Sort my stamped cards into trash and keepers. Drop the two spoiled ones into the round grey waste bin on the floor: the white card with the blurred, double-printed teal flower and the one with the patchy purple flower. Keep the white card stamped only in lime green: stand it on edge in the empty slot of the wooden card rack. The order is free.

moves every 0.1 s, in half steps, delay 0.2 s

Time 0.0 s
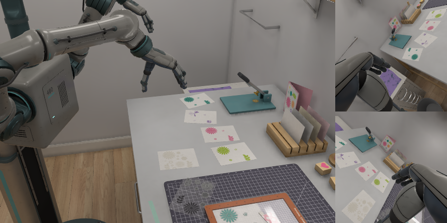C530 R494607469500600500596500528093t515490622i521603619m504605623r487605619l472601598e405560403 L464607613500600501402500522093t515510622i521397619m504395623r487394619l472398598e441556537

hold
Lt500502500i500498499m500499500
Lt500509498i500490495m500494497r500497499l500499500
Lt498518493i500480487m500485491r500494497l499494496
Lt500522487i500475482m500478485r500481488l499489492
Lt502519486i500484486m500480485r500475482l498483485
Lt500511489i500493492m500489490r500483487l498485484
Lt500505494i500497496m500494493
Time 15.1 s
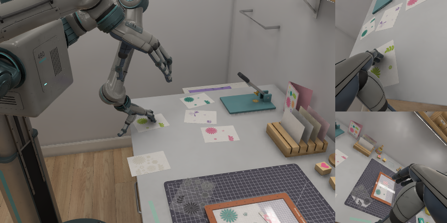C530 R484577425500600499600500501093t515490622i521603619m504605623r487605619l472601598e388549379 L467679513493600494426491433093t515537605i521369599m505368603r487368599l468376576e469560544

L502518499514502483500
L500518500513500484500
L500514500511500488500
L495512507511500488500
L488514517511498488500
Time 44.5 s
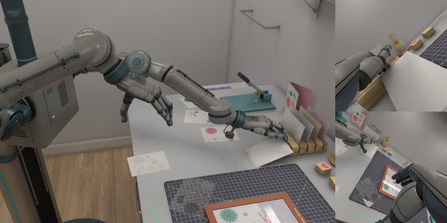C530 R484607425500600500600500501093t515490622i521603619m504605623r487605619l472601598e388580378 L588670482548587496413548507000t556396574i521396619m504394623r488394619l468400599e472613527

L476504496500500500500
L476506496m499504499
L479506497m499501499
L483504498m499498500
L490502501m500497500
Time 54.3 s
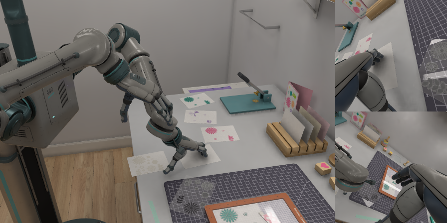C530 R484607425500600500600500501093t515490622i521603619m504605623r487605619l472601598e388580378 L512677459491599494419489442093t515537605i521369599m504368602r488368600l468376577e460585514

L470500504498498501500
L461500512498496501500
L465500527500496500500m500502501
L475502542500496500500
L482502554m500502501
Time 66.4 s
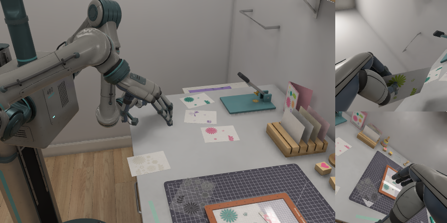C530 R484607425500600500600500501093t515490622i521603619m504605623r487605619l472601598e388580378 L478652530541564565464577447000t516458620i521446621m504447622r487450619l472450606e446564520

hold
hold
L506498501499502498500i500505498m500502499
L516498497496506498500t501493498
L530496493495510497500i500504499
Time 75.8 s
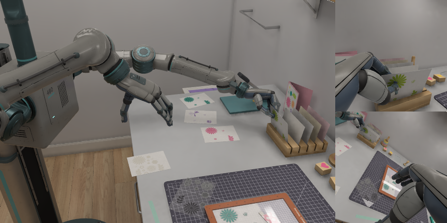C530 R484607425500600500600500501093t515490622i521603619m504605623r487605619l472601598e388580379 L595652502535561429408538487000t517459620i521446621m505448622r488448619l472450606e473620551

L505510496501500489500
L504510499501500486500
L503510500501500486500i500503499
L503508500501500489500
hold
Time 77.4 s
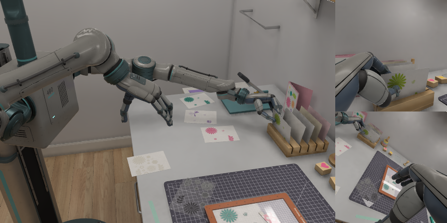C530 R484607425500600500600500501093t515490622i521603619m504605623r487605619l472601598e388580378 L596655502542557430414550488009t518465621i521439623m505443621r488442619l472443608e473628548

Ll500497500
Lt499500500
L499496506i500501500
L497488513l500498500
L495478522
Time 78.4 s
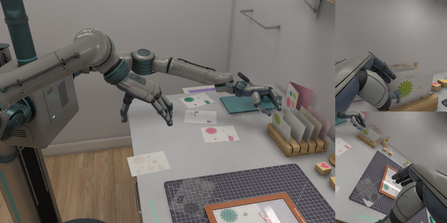C530 R484607425500600500600500501093t515490622i521603619m504605623r487605619l472601598e388580378 L594647509543557430414550488025t515473622i521432623m505432623r488432619l472428608e471620562

L485446528
L490464519
L495482509
hold
L500500500502498499500
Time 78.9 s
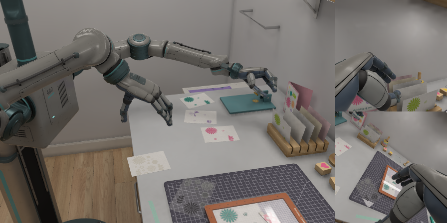C530 R484607425500600500600500501093t515490622i521603619m504605623r487605619l472602598e388580378 L590633517543557430414550488025t515473622i521432623m505432623r488431619l472428608e468611571

hold
L500500500500500500500
hold
hold
L492502496504504502500t500505500i500495500m499495500r500495500l501496500
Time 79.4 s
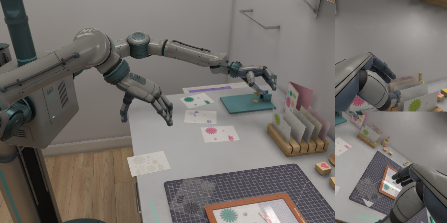C530 R484607425500600500600500501093t515490622i521603619m504605623r487605619l472601598e388580379 L590633517543557430414550488025t515473622i521432623m505432623r488431619l472428608e467611571

L480506491508510501500t500517500i500483500m499483500r500485501l500485497
L464512485516518500500t500527500i500472498m500476500r500473501l499481495
L451520479524526501500t500534499i500467494m500465497r500468499l498472489
L436524473528532500500t500534495i500468489m500462490r500461489l498470483
L421530467531538500500t500532491i500467480m500464483r500465482l498469476
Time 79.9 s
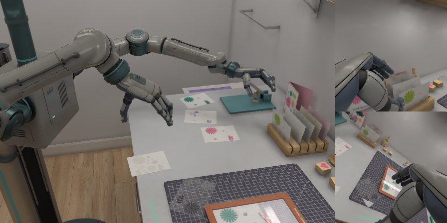C530 R484607425500600500600500501093t515490622i521603619m504605623r487605619l472601598e388580378 L583636514534566433414550505075t515498622i521406621m504408623r488406620l471408603e466607574

L414534465533540499500t499528485
L410534463534540497500i500484487m500489491
L407536463534542497500t500510490i500492493m500493493r500493494l499496494
L401538463533542496500i500496497m500495496l499497496
L400538464530542496500
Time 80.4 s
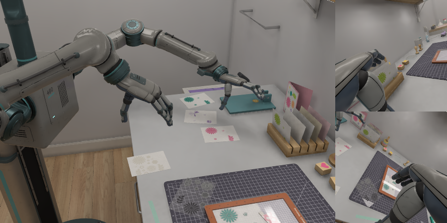C530 R484607425500600500600500501093t515490622i521603619m504605623r487605619l472601598e388580378 L558646504514584448425543550093t514535608i522371600m504371606r488371602l469378579e461598580

L397538464530542496500
L394540464529544494500
L392540465529544494500
L393538469527544495500
L392538470527546495500
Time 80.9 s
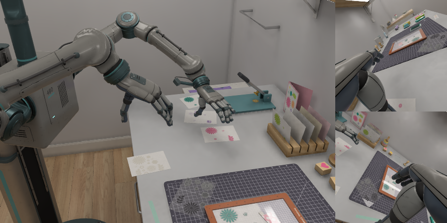C530 R484607425500600500600500501093t515490622i521603619m504605623r487605619l472601598e388580378 L533657496504595468451530582093t515537605i522370599m504368603r488368600l468376576e457592581

L396536475526544497500
L395536478526544497500
L397532479524546498500
L402530483526544499500
L413526487523540499500
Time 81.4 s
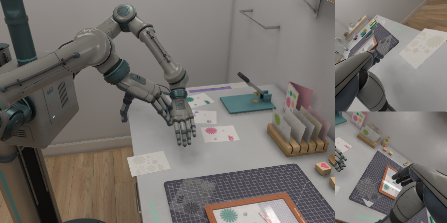C530 R484607425500600500600500501093t515490622i521603619m504605623r487605619l472601598e388580379 L500668489501600495496505600093t515537605i522370599m504368603r488368600l468376576e456582576

L427522491518534500500
L448516494514524501500
L468510496508514501500
L486504499503506500500
L497500500501502502500
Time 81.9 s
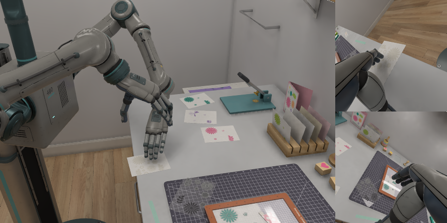C530 R484607425500600500600500501093t515490622i521603619m504605623r487605619l472601598e388580379 L484674488503599511523489597093t515537605i522370599m504368603r488368600l468376576e457577568

hold
hold
L500508500
L500514500
L500516500
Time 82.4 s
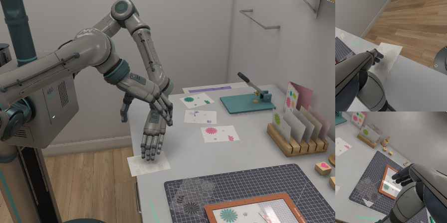C530 R484607425500600500600500501093t515490622i521603619m504605623r487605619l472602598e388580378 L482675487502599512524488596093t515537605i522370599m504368603r488368600l468376576e457577567

L500516500
hold
L498506501500500500500m500501501
L500504500
Lm500502501
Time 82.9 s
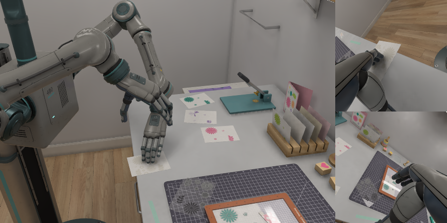C530 R484607425500600499600500501093t515490622i521603619m504605623r487605619l472601598e388580378 L483677487503599511524489596093t515537605i522370599m504367602r488368600l468376576e458579567

hold
L500500500m500502502
L500496500m500502502
L500498500
L500502500
L507502502
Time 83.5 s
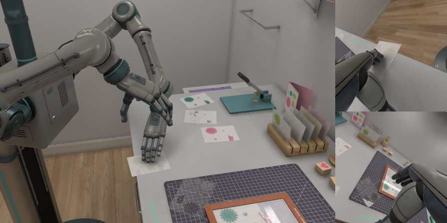C530 R484607425500600500600500501093t515490622i521603619m504605623r487605619l472602598e388580378 L483677487503599511524489596093t515537605i522370599m504368603r488368600l468376576e458579567

L515502503
L528502505
L538502508m499502501
L545502510
L547502510
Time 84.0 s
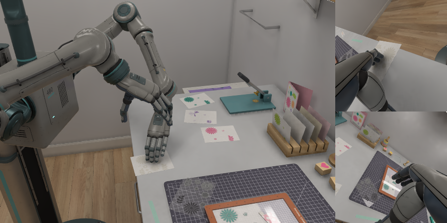C530 R484607425500600500600500501093t515490622i521603619m504605623r487605619l472601598e388580379 L487677488502599511524489596093t515537605i522370599m505368603r488368600l468376576e459580567

L549502509
L549502509
L546500508
L540500508
L531502506
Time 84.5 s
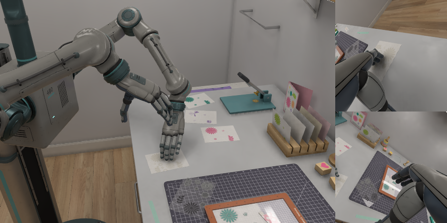C530 R484607425500600500600500501093t515490622i521603619m504605623r487605619l472602598e388580379 L500677491502599511525489596093t515537605i522370599m504368603r488368600l468376576e462585566

L521502503m499501501
L510502502
hold
hold
L501496502
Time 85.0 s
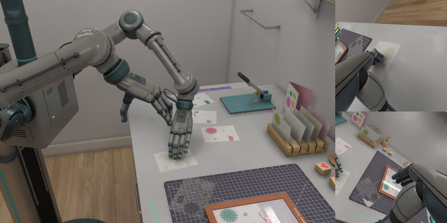C530 R484607425500600500600500501093t515490622i521603619m504605623r487605619l472601598e388580379 L506677492502599511524489596093t515537605i522370599m504368603r488368600l468376576e464587565

L502488506
L507478520497496500500
L512470542491492502500m500499500
L518464568487488503500m501499499
L524462592481484503500
L526462606480480501500
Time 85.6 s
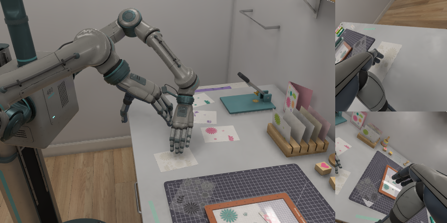C530 R484607425500600500600500501093t515490622i521603619m504605623r487605619l472601598e388580378 L507672497502600508522492597093t515537605i522370599m503369604r488368600l468376576e461586570

L525464617481478503500
L522464620480478501500
L520466621482476500500
L517464624484474500500e435548565
L513464619487474500500
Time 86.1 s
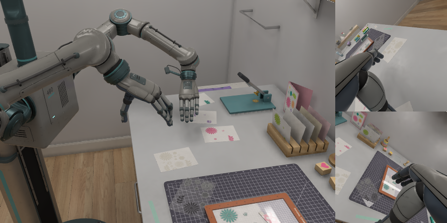C530 R484607425500600500600500501093t515490622i521603619m504605623r487605619l472601598e388580378 L514661529501599487501513599093t515537605i522370599m504368603r488368600l468376576e443595598

L512462620490472498500
L511460619492470496500
L509456617493470498500
L510456614496470501500
L509460604498470501500
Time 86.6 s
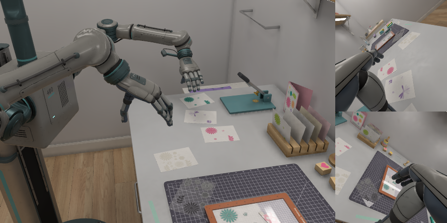C530 R484607425500600500600500501093t515490622i521603619m504605623r487605619l472601598e388580378 L517651562508597476476526594093t515537605i522370599m504368603r488368600l468376576e426611610

L507466586501474502500
L506472563501482502500e493506504
L504480539501488502500e497496503
L503490519e498496501
Le500498500
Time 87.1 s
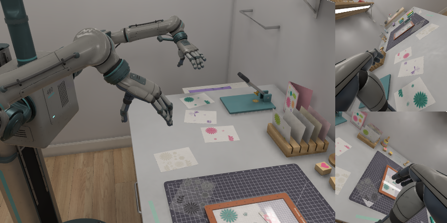C530 R484607425500600500600500501093t515490622i521603619m504605623r487605619l472601598e388580378 L519642585513596476455528585093t515537605i522370599m504368603r488368600l468376576e422618612

L501498502
hold
hold
R500506500e500506500 L500508500e498506501
R500518500e500518500 L500518500e498518501
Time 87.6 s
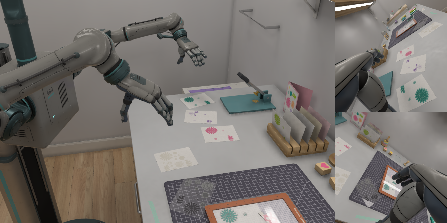C530 R484607425500600500600500501093t515490622i521603619m504605623r487605619l472601598e388580379 L519641587513596476454527584093t515537605i522370599m504368603r488368600l468376576e422618612

R500532500e500532500 L500530500e500532500
R500542500e500540500 L502540499e500540500
R500550500e499544498 L500550500e498544501
R500552500e500546497 L500552500e497544500
R500544500e502542499 L500546500e498542501
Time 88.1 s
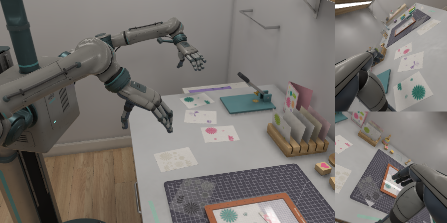C530 R484613425500600500600500501093t515490622i521603619m504605623r487605619l472601598e388586378 L519648587513596476454527584093t515537605i522370599m504368603r488368600l468376576e422624612

R500536500e500538500 L500536500e500538500
R500536500e500538500 L500536500e500538500
R500536500e500538500 L500536500e500538500
R500538500e500538500 L500538500e500538500
R500540500e500538500 L500540500e500538500
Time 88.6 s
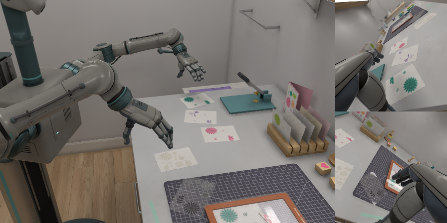C530 R484626425500600500600500501093t515490622i521603619m504605623r487605619l472602598e388598378 L519660587513596476454527584093t515537605i522370599m504368603r488368600l468376576e422636612

R500540500e500538500 L500540500e500538500
R500534500e500536500 L500534500e500536500
R500534500e500536500 L500532500e500536500
R500534500e500536500 L500534500e500536500
R500536500e500536500 L500538500e500536500
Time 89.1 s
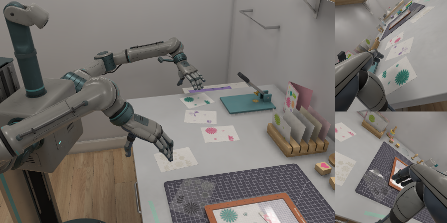C530 R484636425500600500600500501093t515490622i521603619m504605623r487605619l472602598e388608378 L519671587513596476454527584093t515537605i522370599m504368603r488368600l468376576e422646612

R500536500e498536501 L502536499e500536500
R500532500e500536503 L500530500e500536500
R500520500e501528504 L500520500e500530500
hold
hold
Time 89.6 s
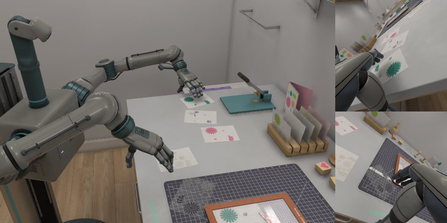C530 R484646425500600500600500501093t515490622i521603619m504605623r487605619l472601598e388618378 L519680587513596476454527584093t515537605i522370599m504368603r488368600l468376576e422656612

hold
hold
hold
L500510500
L500516500
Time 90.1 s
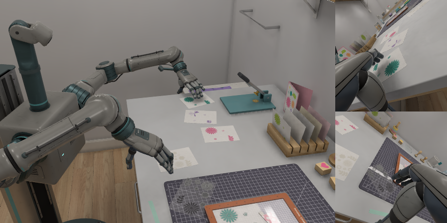C530 R484647425500600500600500501093t515490622i521603619m504605623r487605619l472601598e388620379 L519681587513596476454527584093t515537605i522370599m504368603r488368600l468376576e422658612

L500520500
L500518500
L498510501
hold
hold
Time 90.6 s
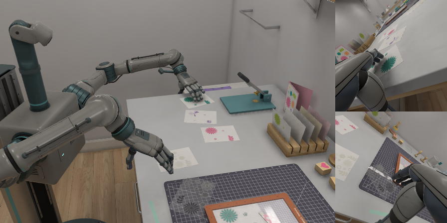C530 R484647425500600500600500501093t515490622i521603619m504605623r487605619l472601598e388620379 L519685587513596476454527584093t515537605i522370599m504368603r488368600l468376576e422659612

hold
L502504499
L500508500
L500510500
L500498500
Lm500502502
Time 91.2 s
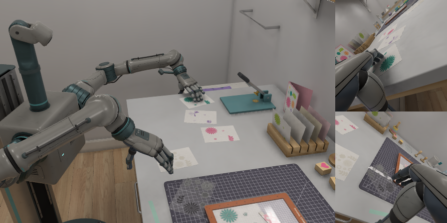C530 R484647425500600500600500501093t515490622i521603619m504605623r487605619l472601598e388620379 L519686587513596476454527584093t515537605i522370599m504367602r488368600l468376576e421659612

hold
hold
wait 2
L500504500
hold
L497506505499500498500
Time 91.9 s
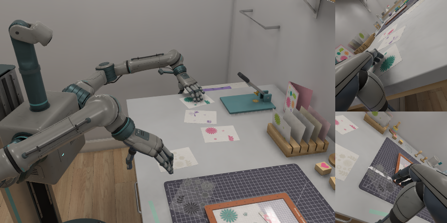C530 R484647425500600500600500501093t515490622i521603619m504605623r487605619l472601598e388620379 L519685587513596476454527584093t515537605i522370599m504367603r488368600l468376576e421659612

L489508512495502497500m500502501
L477510522492506496500
L466508531492510496500m500503502
L455506537496512498500m500504503
L450502537500512500500
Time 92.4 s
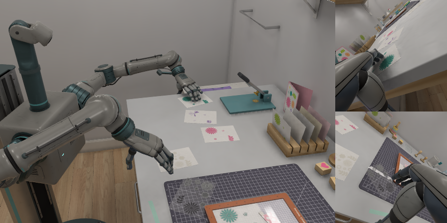C530 R484647425500600500600500501093t515490622i521603619m504605623r487605619l472601598e388620379 L515687590515595471457532584093t515537605i522370599m504366602r488368600l468376576e418665612

L447502534500514503500
L452502530500512503500
L464502522501508502500m501504502
L476502515501506502500
L488502507
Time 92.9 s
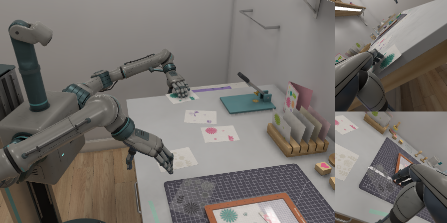C530 R484647425500600500600500501093t515490622i521603619m504605623r487605619l472601598e388620379 L503687598513594468466534588093t515537605i522370599m503367603r488368600l468376576e414670612

L497502503501502502500
hold
L502502499m501504503
L502500499t500494504i500506506m501508507r500506506l502504506
L502490499497500500500t500491509i500512511m501513511r500512511l503509512
L503480497494500499500t500488510i500512511r500513511l503509511
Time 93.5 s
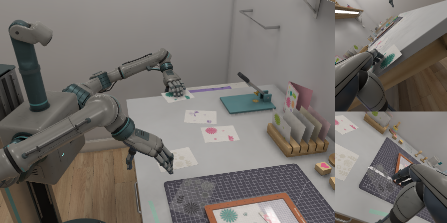C530 R484647425500600500600500501093t515490622i521603619m504605623r487605619l472601598e388620379 L500687601512594468469534589093t515537605i522370599m504368603r488368600l468376576e413671612

L504478499493500498500t500488508i500514510m500514510r500514510l502510511
L507480499489502496500t500489505i500515509m500513509r500515509l501511510
L509482498486502496500t500490504i500515508m500512508r500513508l501511509
L507484496486500496500t500493503i500512506m500512507r500512505l500510507
L509484495486500496500i500510504m500512504r500512502l500512507
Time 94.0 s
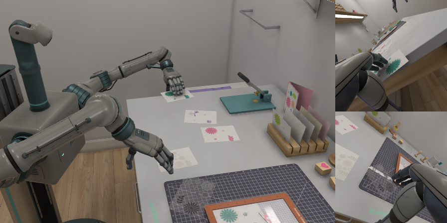C530 R484647425500600500600500501093t515490622i521603619m504605623r487605619l472601598e388620379 L501683600513592462470540587093t515522616i522387614m504384616r488386614l471389592e414670613

L509486495485502494500t500497501i500508503m500512502r500511501l500510506
L510488494485502494500t500494502i500506502m500510500r500512500l501506503
L510488497483500496500t500491502i500504501m500512500r500512500l501503501
L510490497483502496500t500489501i500506501m500512500r500511500l501509503
L510492497482502494500t500491501i500508502m500513501r500511500l500508503
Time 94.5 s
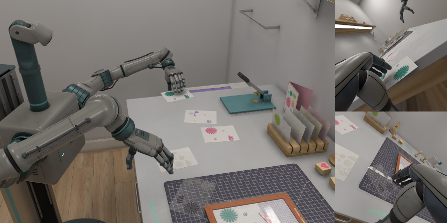C530 R484647425500600500600500501093t515490622i521603619m504605623r487605619l472601598e388620379 L503679598517585450473553580093t515513620i521403621m504402623r488404620l472405602e416668612

L509496495482500494500t500487500i500517501m500512500r500512500l500505502
L509500495485500494500t500487500i500518501m500512500r500512500l500505502
L507504496485502494500t500488500i500512500m500513500r500512500l500507502
L507506496483502496500t500490500i500511500m500512500r500512500l500508502e504488499
L506506498483500496500t500490500i500513500m500513500r500512500l500510502e507486502
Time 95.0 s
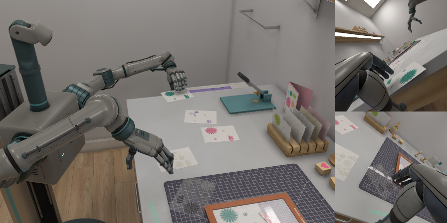C530 R484647425500600500600500501093t515490622i521603619m504605623r487605619l472601598e388620379 L506676597520573435478568570055t515493622i521423623m504422623r488425620l472414605e418666612

L504506499483500496500t500490500i500512500m500506500r500506500l500511501
L503506500485500494500t500490500m500506500r500504500l500511501
L501506502486500496500t500490500l500506500
L500504503487500497500t500489500l500506500
L498502501489500496500t500494500i500501500l500505500
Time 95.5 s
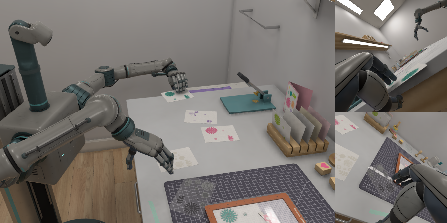C530 R484647425500600500600500501093t515490622i521603619m504605623r487605619l472601598e388620379 L507677596523562425482579559027t515479622i521437623m504436623r488437620l472430608e419664612

L498502501490500498500t501489497i499507499m500504499
L500502500490500498500t500496500i500501500m500501500
Lt501490497i500504499m500503499
Lt502483494i500508498m500504498
L500500500t499501501i500497500m500498500
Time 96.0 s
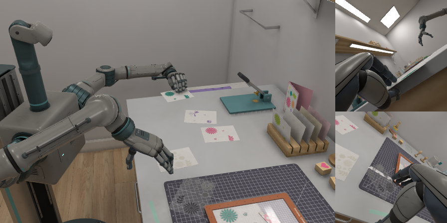C530 R484647425500600500600500501093t515490622i521603619m504605623r487605619l472601598e388620379 L507678596525554419484584551011t516467621i521442622m504440623r488438620l472436608e420663612

hold
Lt498509503i500494501
Lt499504502
Lt500496500i500505499m500504500r499506500l500505500
L500496500t500494500i500505499
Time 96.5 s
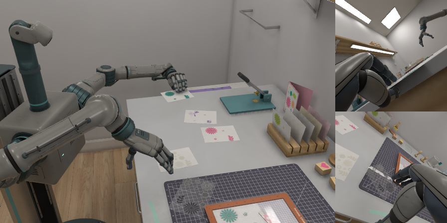C530 R484647425500600500600500501093t515490622i521603619m504605623r487605619l472601598e388620379 L507678596525553419484585551012t515466622i521439623m504439623r488438620l472436608e420663612

L500494500t500494500i500505499m500505500r500506500l500506500
L500494500t500495500i500505499m500505500r500506500l501507499
L500492500t500495500i500505499m500504500
L498488501t500499500i500501500m499500500r500505500l500505499
L498478504499500498500t501495498i500501500m500501499r501503499
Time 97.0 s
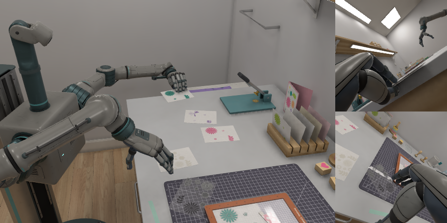C530 R484647425500600500600500501093t515490622i521603619m504605623r487605619l472601598e388620379 L507677596525553419484585551003t515461622i521444621m504443623r487445620l472443608e420663612

L498464507497500500500t501491495i500503499m500502498r501504499l500501500
L498456510497500500500t501488494i499505498
L498454510497500500500t501491496i499506498m500502499r500502499
L498458507497502500500t501491497i499507498m500502500r500503499l500501500
L499470506t501492497
